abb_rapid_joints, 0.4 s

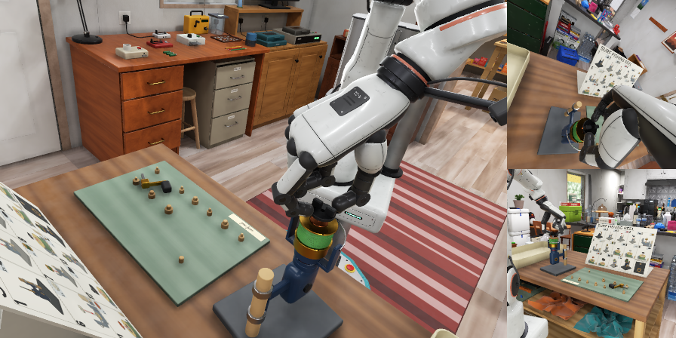R joints -17 4 94 -56 86 47, 607 55 219, -11 4 -99, 65 -75 -11, 16, tips 24 40 155, 25 90 156, 9 64 89, -14 60 80, -31 59 73. Torso joints 440. Base. Camera 1015 96 520, -79 -30 -53, -43 89 15
MoveAbsJ [-16.8,4.4,94.2,-56.4,86.3,47.1], vmax, fine, tool0;
g_MoveTo 15.7;
Set_thumb [24.2,40.4,154.9];
Set_index [24.6,90.4,156.0];
Set_middle [9.3,64.3,89.3];
Set_ring [-14.0,60.3,79.9];
Set_little [-31.2,59.2,72.6];
Set_torso [439.6];
Set_base [0.0,0.0,0.0];

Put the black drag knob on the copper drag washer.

MoveAbsJ [-16.8,4.5,94.9,-56.2,85.5,47.9], vmax, fine, tool0;
g_MoveTo 0.7;
Set_thumb [24.2,46.1,152.3];
Set_index [25.5,85.0,154.1];
Set_middle [9.3,64.3,89.2];
Set_ring [-14.2,60.4,80.1];
Set_little [-30.7,58.9,73.3];
Set_base [-0.1,0.0,0.0];
